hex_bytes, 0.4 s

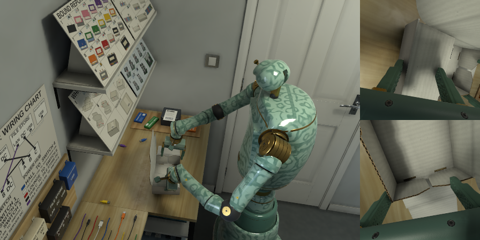R 17 1301 1366, -12 99 1, -99 -12 6, 103. L -5 1295 1155, -25 84 47, 0 -49 87, 58. Base. Camera 1375, 3 61 79, 100 -5 0

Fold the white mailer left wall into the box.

7F77FB7FE7FC8097FE16A7DC80E8C2B4E893901877800801803
